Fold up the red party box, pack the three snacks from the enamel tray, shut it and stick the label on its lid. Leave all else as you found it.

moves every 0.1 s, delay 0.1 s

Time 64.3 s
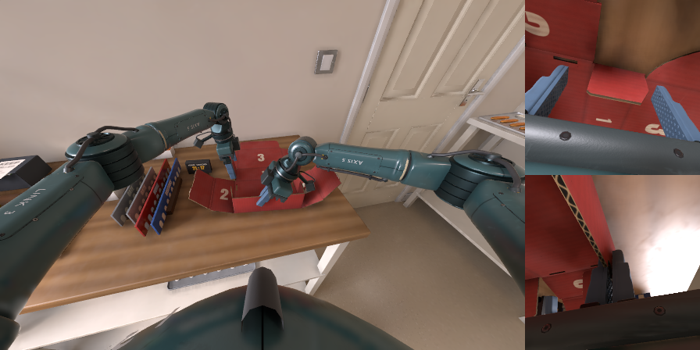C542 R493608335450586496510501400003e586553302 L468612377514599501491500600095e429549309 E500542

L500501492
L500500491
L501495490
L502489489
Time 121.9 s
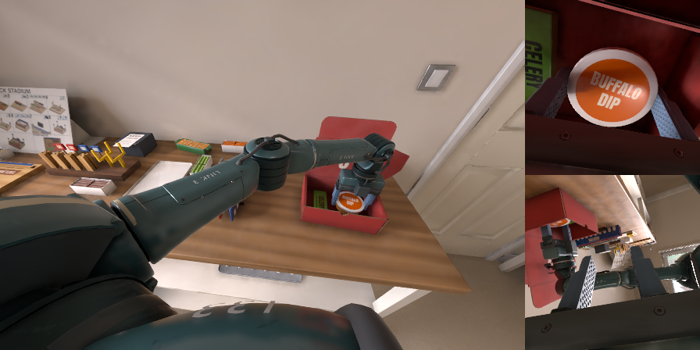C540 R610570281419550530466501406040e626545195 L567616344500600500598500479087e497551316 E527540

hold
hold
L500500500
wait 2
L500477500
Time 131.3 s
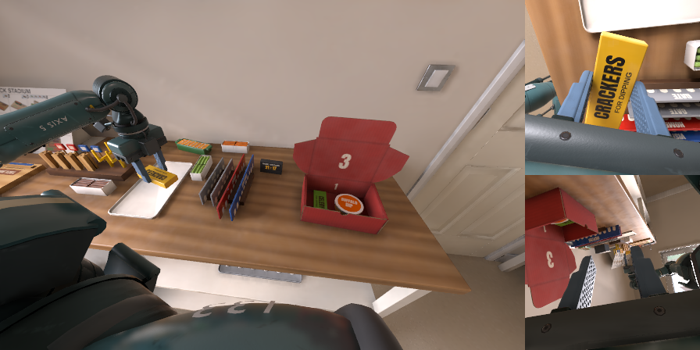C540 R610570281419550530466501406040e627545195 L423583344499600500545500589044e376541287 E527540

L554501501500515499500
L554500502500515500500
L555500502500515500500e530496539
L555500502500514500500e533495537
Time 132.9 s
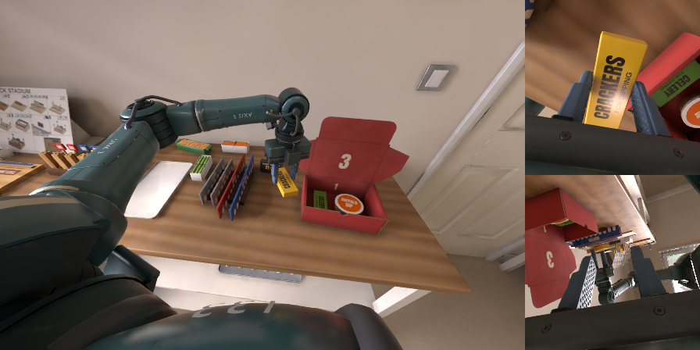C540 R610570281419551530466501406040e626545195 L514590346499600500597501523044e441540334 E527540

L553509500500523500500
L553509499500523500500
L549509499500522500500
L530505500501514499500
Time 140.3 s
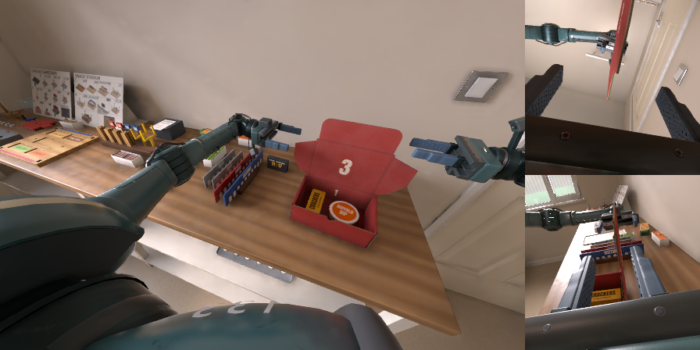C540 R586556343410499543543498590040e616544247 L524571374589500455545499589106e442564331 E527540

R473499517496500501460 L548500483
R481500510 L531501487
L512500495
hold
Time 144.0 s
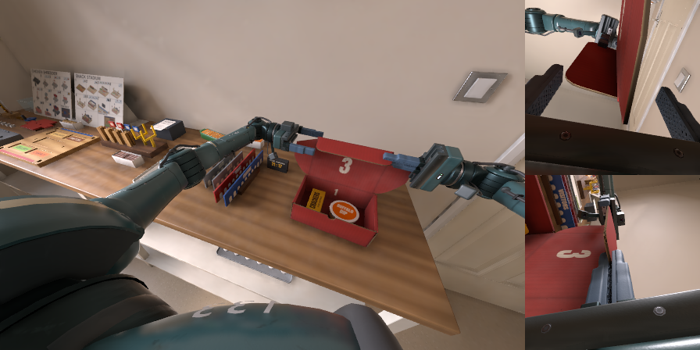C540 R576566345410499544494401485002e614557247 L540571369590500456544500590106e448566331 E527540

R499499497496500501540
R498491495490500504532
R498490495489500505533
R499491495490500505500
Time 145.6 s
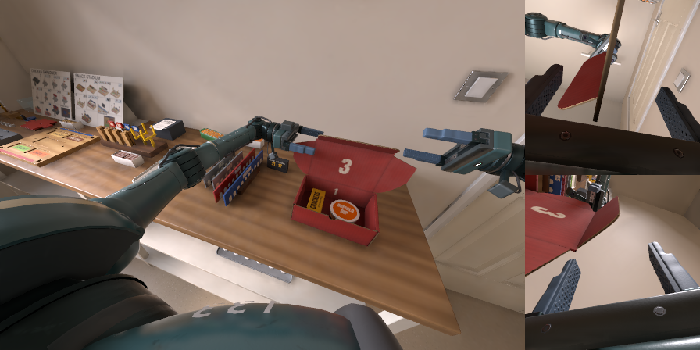C540 R587553342410500544475417450082e616552245 L540570369590500456544500590106e448566331 E527540

R502512509530500485500
R501517507530500485500
R499520506530500485500
R498525504530500485500
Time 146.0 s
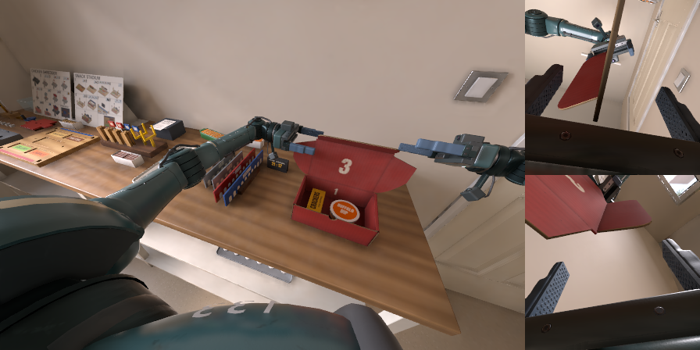C540 R587558346410500544461453421106e612556251 L540570369590500456544500590106e448566331 E527540

R496527503529500486500
R490521504521500490500
R485512506512500494500
R488505505505499497500
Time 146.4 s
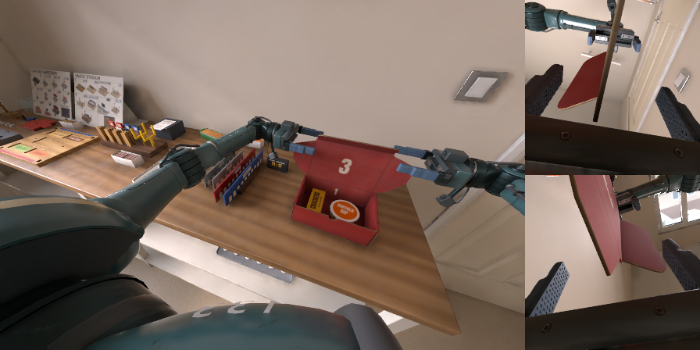C540 R585568347410500544456494410106e608562253 L540571369590500456544500590106e448566331 E527540

hold
R500500501500500500500
hold
hold
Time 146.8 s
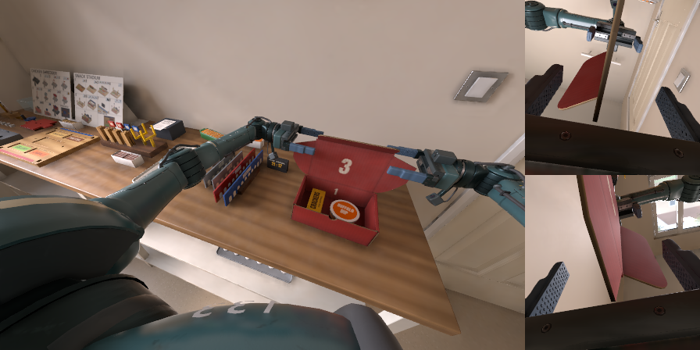C540 R582569349410500544456500410106e607562254 L540571369590500456544500590106e448566331 E527540

R499500501 L502500499
R497500502 L504500498
R495499504500499500500 L505500498500499500500
R495499504 L504500499
R495500504 L504500499
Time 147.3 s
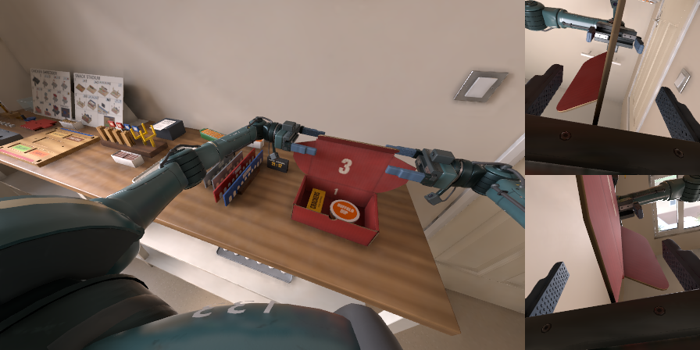C540 R581569350410500543457500410106e606562255 L541570368590500457543500590106e448566331 E527540

R496501503 L504500498500499500500
R496500503500499500500 L505500498
R496500504 L504501499
R500500500500500500500 L500500500
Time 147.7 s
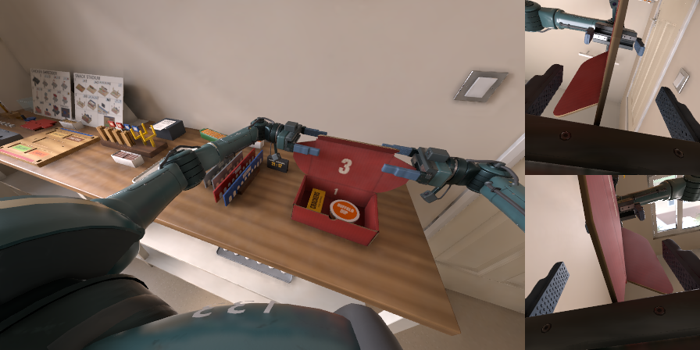C540 R580569351410500543457500410106e605562257 L543570368591500458542500591106e448567331 E527540

hold
hold
hold
hold
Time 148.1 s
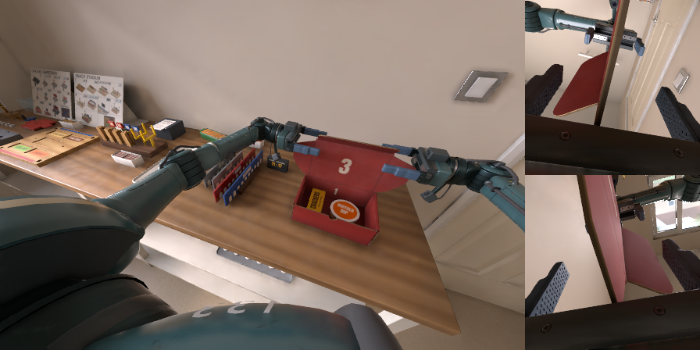C540 R580569351410500543457500410106e605562257 L543570368591500458542500591106e448567331 E527540

hold
R498500500501498500500 L500501498501498499500
R496500499501497500500 L500502495
R493499496 L499502491
R490500492 L499501487
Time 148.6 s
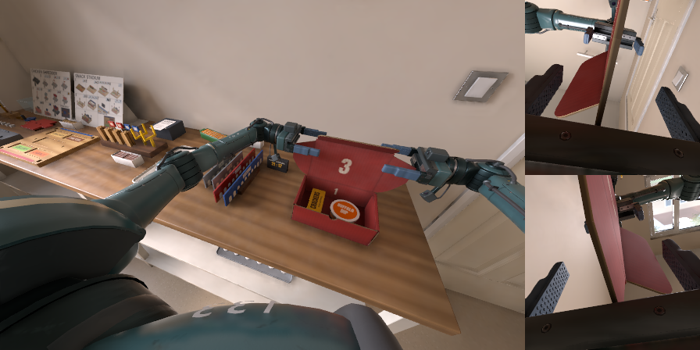C540 R579569351409500541459500409106e604562258 L542571367591500459541499591106e446568330 E527540

R487500488 L500500482
R483500487 L501500479
R480499488 L504500478
R479499490 L506500479
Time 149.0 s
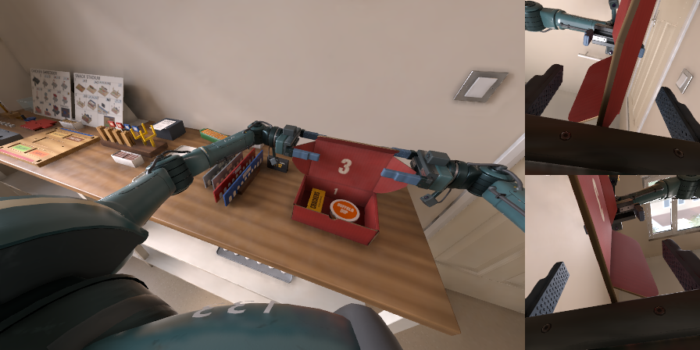C540 R576569346409500541459500409106e609564251 L541571361591500460540499591106e439570329 E527540

R479500493 L508501480
R480500495 L510501482
R480500497 L512500483
R480500500 L513500485
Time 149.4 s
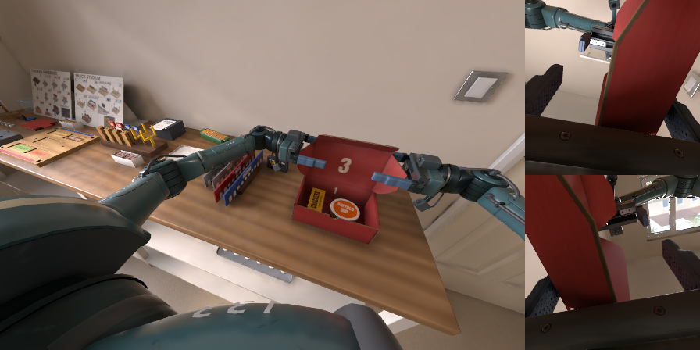C540 R568569343409500540460501409106e612566246 L544571353591500459541499591106e436572328 E527540

R482500502 L513500488
R483500503 L513500491500499500500
R487500504500501500500 L511500495500498500500
R491500505500503500500 L510500498500496500500
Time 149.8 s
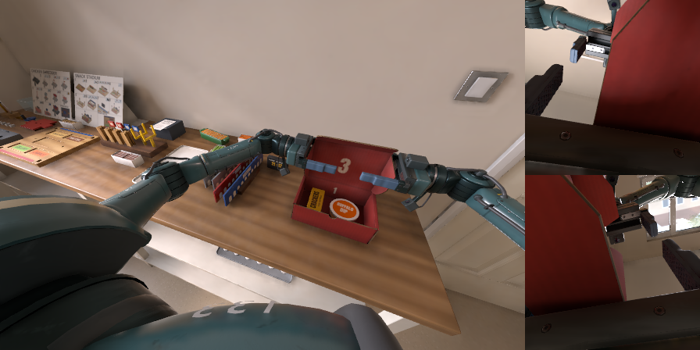C540 R561569343409500541459500409106e611568245 L549571348592500460540499592106e437573327 E527540

R494500507500505500500 L510500499500495500500
R494501505501505500500 L509501497501496499500
R490505496508502497500 L504504489507498496500
R487509486514500494500 L499509481513500493500
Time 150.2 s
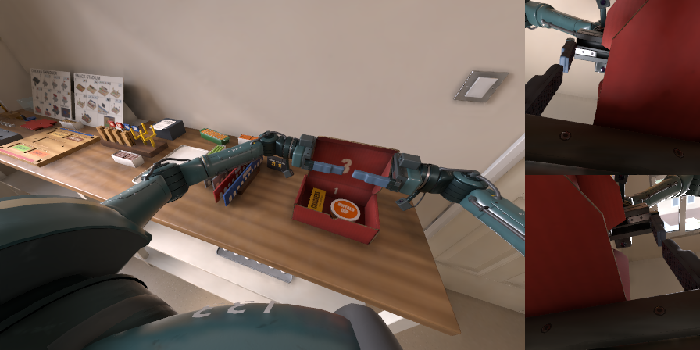C540 R559569345412500547453501412106e612569244 L552571348594500466534499594106e437574327 E527540

R485512482517498493500 L496512477517502492500
R485513482518498493500e500513488 L496514478518502492500
R486515483518497492500e499513489 L496516479517502492500
R486516483518497492500e497515490 L496517479517502491500
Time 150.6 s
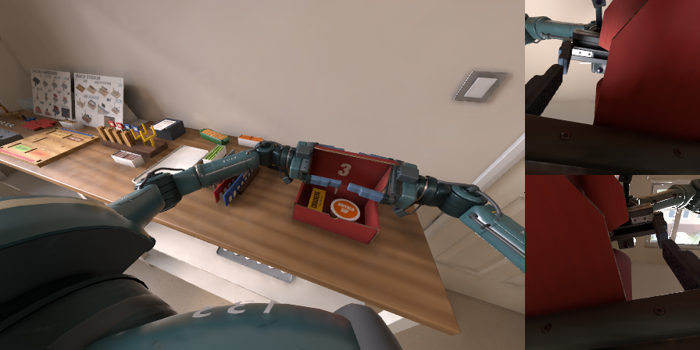C540 R556573339412498548453526416106e613574238 L549575342595499468531474592106e432580323 E527540

R486517484518497493500 L497518480517503491500
R487518486517497493500 L497519482517503492500
R487519487517497492500 L498520483517502492500e499514489
R488519488515497493504 L498519484515502493504
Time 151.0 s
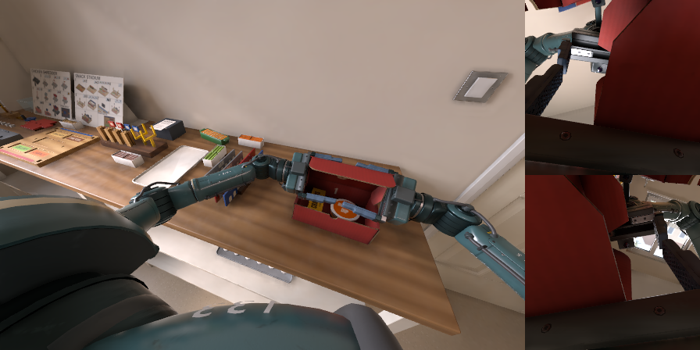C540 R553580332412496548457552426106e612580232 L547582335594496467526448581106e429587318 E527540

R493512487502497496500 L494513487503503501500
R498503486486497501500 L490504490490504510500
R501496487476497503500 L489497493481503515500
R504494489472498504500 L489493496478501518500
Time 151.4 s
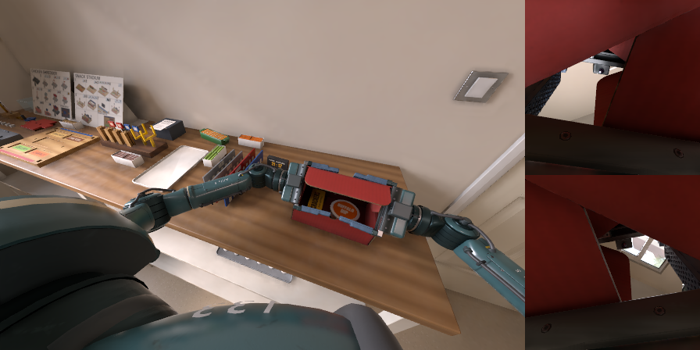C540 R551585327411498546461557428110e613582227 L544587330594499465528443577110e425587316 E527540

R505492491470499504500 L490492497477500520500
R505491492469500504500 L490491498477500520500
R505491494468500504500 L492491499476500521500
R504490496468500504500e509469507 L494490500476501521500
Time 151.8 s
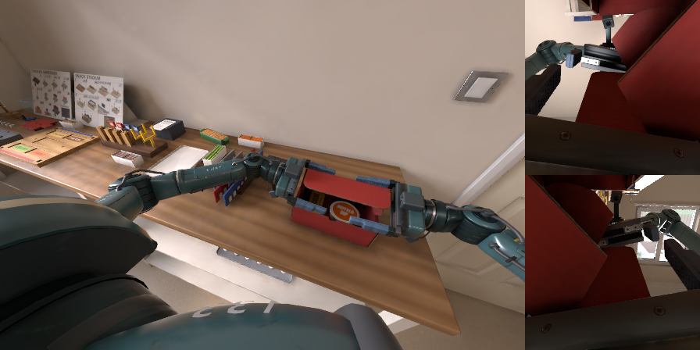C540 R553581323410512542461520410110e619571227 L540583329592512463539479590110e419576321 E527540

R504490499468500504500 L497490501476501521500
R504490500470499503500 L498491502477501520500
R502494500481499502500 L499494502485500514500
hold
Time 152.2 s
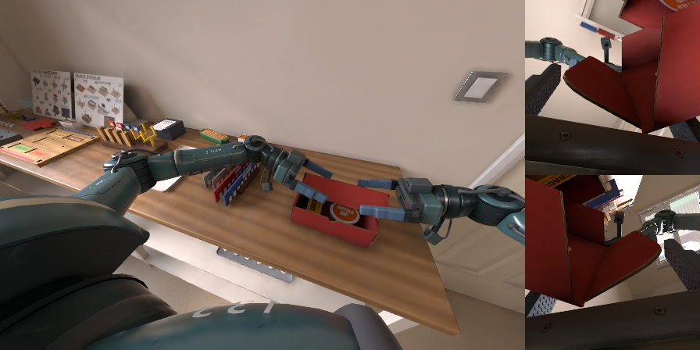C540 R554577322409525533461477411110e621560231 L538579329586524455540522589110e421565326 E527540

R499500500499500500500
R500500500
R500500500
R501501501500500500490 L500501501500500500490
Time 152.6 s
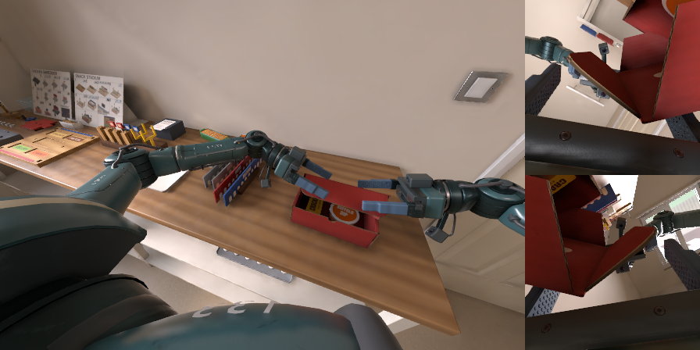C540 R555577322409526531462471412110e621558232 L538578329585526454538529588110e421563327 E527540

R501502503501500500500 L501502503501500499500
R501502504502500499484 L502503504502500499481
R501502505 L502503504
R502502505502500499488 L502502505502500500488
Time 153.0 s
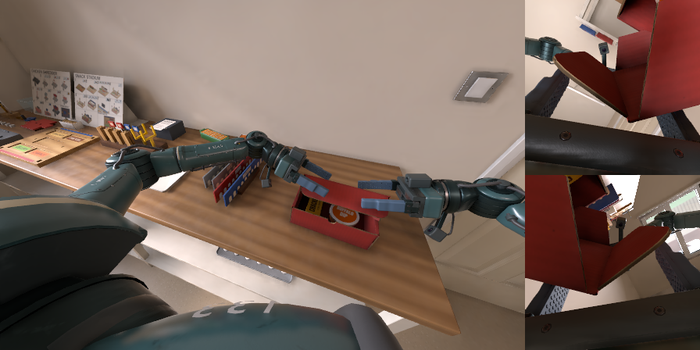C540 R555577323409526532462473412090e621559232 L538579331585526455539527588090e422564327 E527540

R502503505 L502503506502500499500
R502503506502500499488 L502503505502500499488
R501503506502500499500 L502503505
R501504504505500498494 L501504503505500498494
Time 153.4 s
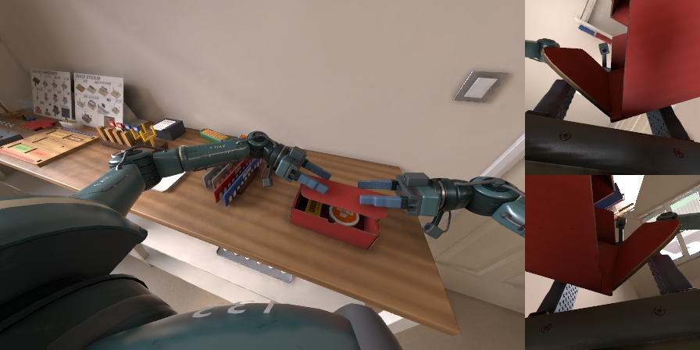C540 R556578326409527532461476411069e620559234 L539580333586526455539524589070e423565327 E527540

R501506501511500495500 L501506502511499495500e496500499
R500507499515500493495 L500508500515499494495
R500507499516500493500 L499507499516500493500
R500507499516500493496 L500508499516500493495
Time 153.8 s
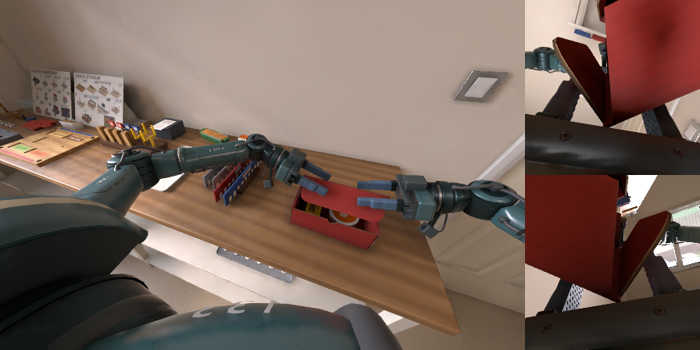C540 R556580326411527536460493408060e620561233 L539582333588527460539507592061e422565327 E527540

R500508500515500493500 L500508500516500493500
R500507500515500494495 L500507501515500493495
R500507500515500494500 L500507501515500494500
R500507500514500494494 L500507500515499494494
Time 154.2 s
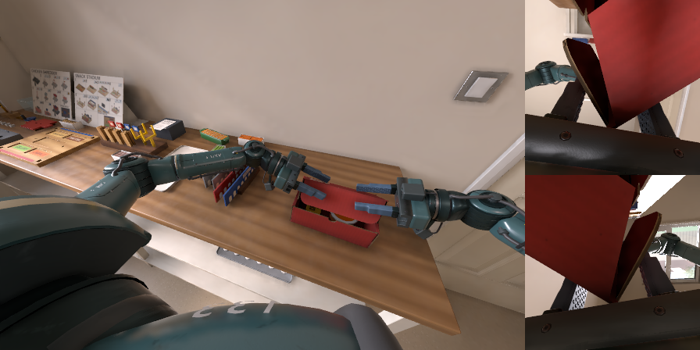C540 R556583326414527543461518410051e620564230 L539585333590526466539482590051e420568325 E527540

R500506500514500493500e500504495 L500506501514500494500
R500505501513500494494e500504495 L500505501513500494494
R501504502513500494495e500504495 L501505502513500494500
R500507500515500494495 L500507500515500493494
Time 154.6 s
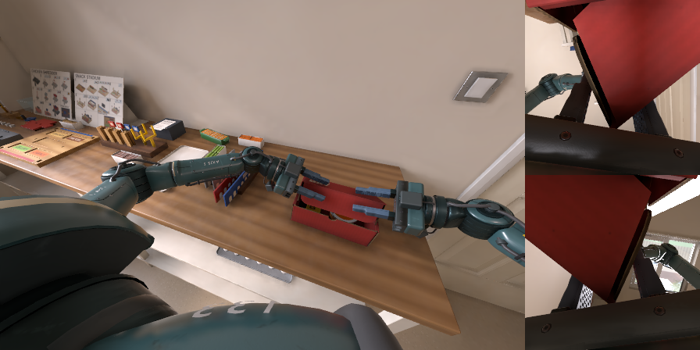C540 R556586326416525548463539415040e620567227 L539587333593525472536461585041e418571323 E527540

R500510499518500492500 L500511499518500492500
R498514496518500492500 L499515496518499492500
R498516495515500493500 L498517495515499494500
R498514495510500496500 L498514496510500496500
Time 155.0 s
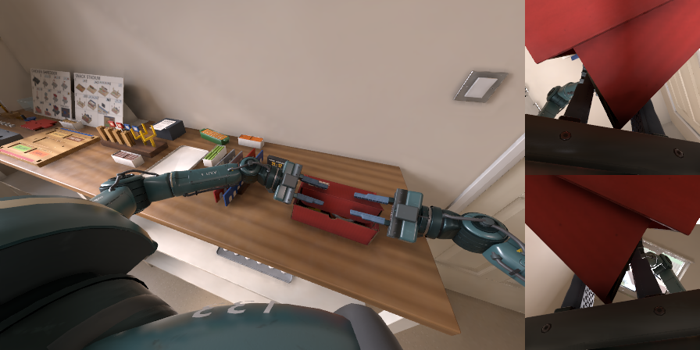C540 R555590325419522554469562428036e619572223 L539592332595521478531438572036e416576319 E527540

L499508498
L500502500
R500500500500500500503
hold
